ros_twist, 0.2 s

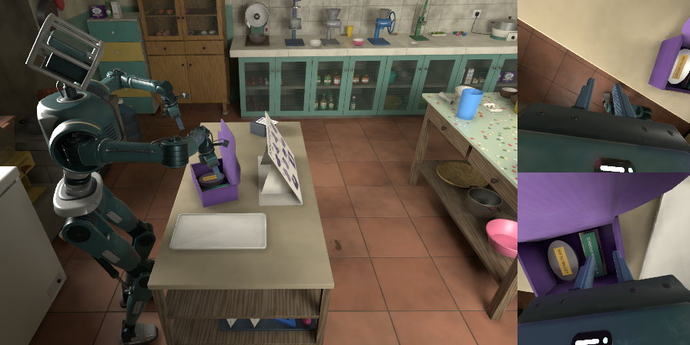R 511 -84 133, 27 0 -96, 4 -100 1, 34. L 415 314 196, 25 0 -97, 0 -100 0, 34. Base. Camera 301 -1350 980, 25 79 -55, 95 -31 -1

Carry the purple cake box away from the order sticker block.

right_twist: {linear: {x: 0.053, y: -0.143, z: -0.032}, angular: {x: 0.04, y: -0.60, z: 0.00}}
right_gripper: {position: 0.034}
left_twist: {linear: {x: 0.104, y: -0.204, z: -0.032}, angular: {x: 0.01, y: -0.07, z: 0.00}}
left_gripper: {position: 0.034}
cmd_vel: {linear: {x: 0.000, y: 0.000}, angular: {z: 0.00}}
